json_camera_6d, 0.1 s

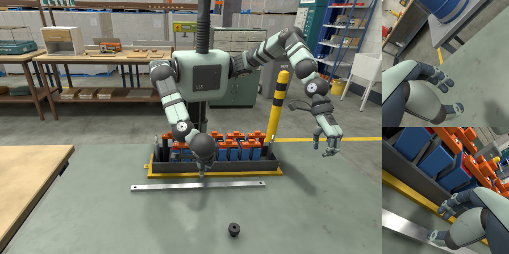R 43 161 776, -1 88 47, 25 -46 85, 28, tips 12 19 105, 19 59 105, 5 59 105, -8 33 55. L 424 75 710, -2 89 46, -31 -45 84, 28, tips 12 -19 104, 20 -59 106, 5 -59 105, -9 -33 55. Base. Camera 572, 2 -88 -47
{"right": {"position": [0.043, 0.161, 0.776], "rotation": [-0.969, -0.124, 0.213, 0.246, -0.459, 0.854], "gripper": 0.028, "thumb": [0.012, 0.019, 0.105], "index": [0.019, 0.059, 0.105], "middle": [0.005, 0.059, 0.105], "ring": [-0.008, 0.033, 0.055]}, "left": {"position": [0.424, 0.075, 0.710], "rotation": [-0.952, 0.127, -0.279, -0.306, -0.447, 0.841], "gripper": 0.028, "thumb": [0.012, -0.019, 0.104], "index": [0.020, -0.059, 0.106], "middle": [0.005, -0.059, 0.105], "ring": [-0.009, -0.033, 0.055]}, "base": [0.000, 0.000, 0.000]}

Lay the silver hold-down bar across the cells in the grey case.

{"right": {"position": [0.043, 0.173, 0.773], "rotation": [-1.000, -0.017, -0.004, 0.004, -0.470, 0.883], "gripper": 0.028, "thumb": [0.013, 0.019, 0.105], "index": [0.019, 0.059, 0.105], "middle": [0.005, 0.059, 0.105], "ring": [-0.008, 0.033, 0.055]}, "left": {"position": [0.424, 0.074, 0.710], "rotation": [-0.952, 0.126, -0.279, -0.305, -0.447, 0.841], "gripper": 0.028, "thumb": [0.012, -0.019, 0.104], "index": [0.020, -0.059, 0.106], "middle": [0.005, -0.059, 0.105], "ring": [-0.009, -0.033, 0.055]}, "base": [0.000, 0.000, 0.000]}
